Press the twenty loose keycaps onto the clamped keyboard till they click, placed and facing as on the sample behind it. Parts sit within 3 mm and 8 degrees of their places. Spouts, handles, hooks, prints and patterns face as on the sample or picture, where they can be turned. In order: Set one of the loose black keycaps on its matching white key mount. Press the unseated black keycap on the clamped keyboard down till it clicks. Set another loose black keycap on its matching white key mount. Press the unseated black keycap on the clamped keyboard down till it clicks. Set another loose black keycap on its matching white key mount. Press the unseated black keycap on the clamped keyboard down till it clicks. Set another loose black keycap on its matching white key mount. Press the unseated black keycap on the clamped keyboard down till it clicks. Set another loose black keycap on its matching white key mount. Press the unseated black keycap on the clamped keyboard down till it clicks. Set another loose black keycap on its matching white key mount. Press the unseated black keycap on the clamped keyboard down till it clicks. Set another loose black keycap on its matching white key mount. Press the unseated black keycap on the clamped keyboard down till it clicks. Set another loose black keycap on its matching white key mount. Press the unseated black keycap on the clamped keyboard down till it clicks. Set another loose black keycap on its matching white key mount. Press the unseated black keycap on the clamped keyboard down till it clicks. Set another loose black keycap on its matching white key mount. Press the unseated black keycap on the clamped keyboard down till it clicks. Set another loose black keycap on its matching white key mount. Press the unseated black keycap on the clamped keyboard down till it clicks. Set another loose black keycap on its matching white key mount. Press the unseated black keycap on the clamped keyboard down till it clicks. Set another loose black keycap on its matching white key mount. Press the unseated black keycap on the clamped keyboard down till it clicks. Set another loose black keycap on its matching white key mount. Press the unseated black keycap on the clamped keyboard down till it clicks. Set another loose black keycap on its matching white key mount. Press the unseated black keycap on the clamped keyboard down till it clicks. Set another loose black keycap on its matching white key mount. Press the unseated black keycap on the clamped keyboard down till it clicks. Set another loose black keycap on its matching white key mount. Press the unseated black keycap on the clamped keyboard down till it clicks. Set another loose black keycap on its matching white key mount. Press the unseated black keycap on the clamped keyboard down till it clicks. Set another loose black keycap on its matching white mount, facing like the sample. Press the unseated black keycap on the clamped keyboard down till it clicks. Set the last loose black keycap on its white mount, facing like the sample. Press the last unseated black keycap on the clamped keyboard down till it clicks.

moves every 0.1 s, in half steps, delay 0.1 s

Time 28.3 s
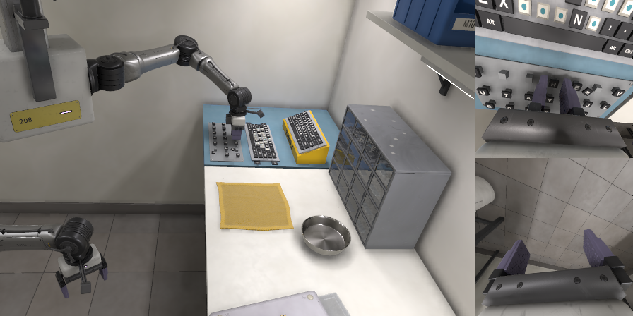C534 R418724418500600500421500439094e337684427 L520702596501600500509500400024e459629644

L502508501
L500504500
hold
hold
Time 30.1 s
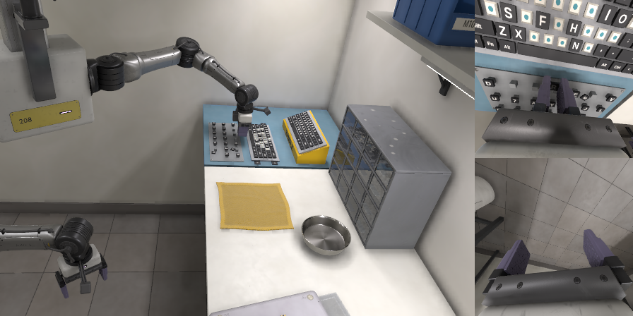C534 R418724418500600500421500439094e337684427 L532699601500600500509500400015e463630640

L596502540
L583508536
L563514528
L539520516
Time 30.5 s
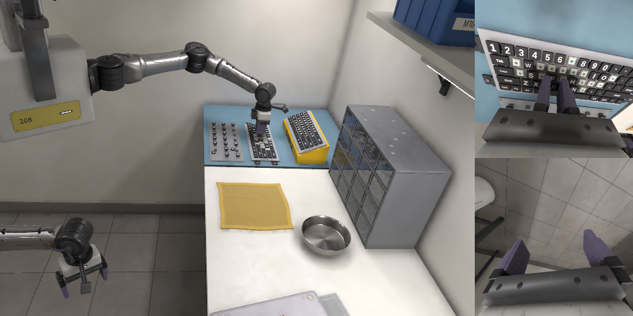C534 R418724418500600500421500439094e337684427 L550701609500600500509500400015e473632630

L517520507
L501516502
L498510501
L500504500
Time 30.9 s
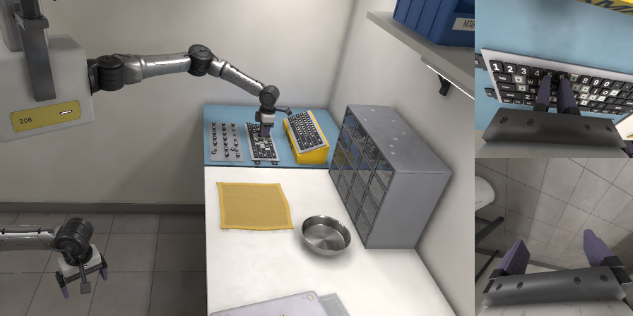C534 R418724418500600500421500439094e337684427 L551703610500600500509500400015e475632628

hold
hold
L498502499500500500510
L498502499500500500509
hold
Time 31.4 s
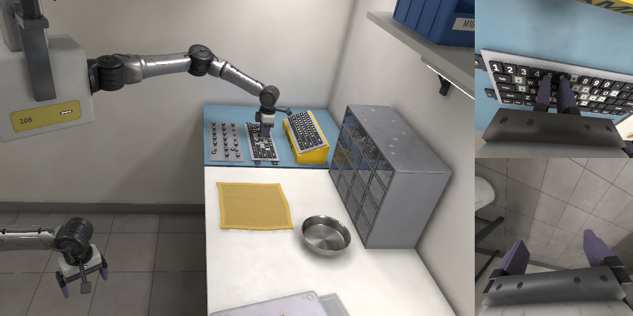C534 R418724418500600500421500439094e337684427 L551703610500600500509500400016e475632627

hold
L499500497502500501500
L499494504506500502500
L500488515508500500500
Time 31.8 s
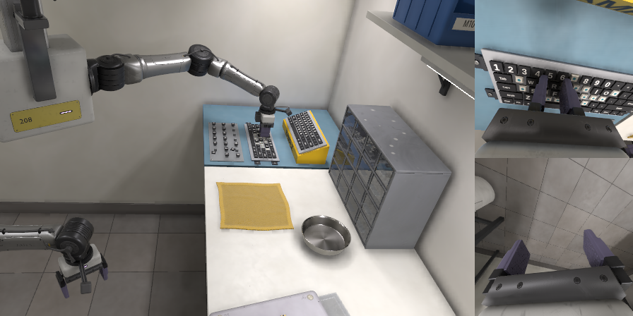C534 R418724418500600500421500439094e337684427 L551703610500600501509501400024e476632627

L499492523506500500500
L499500525
L497508516
L498516506
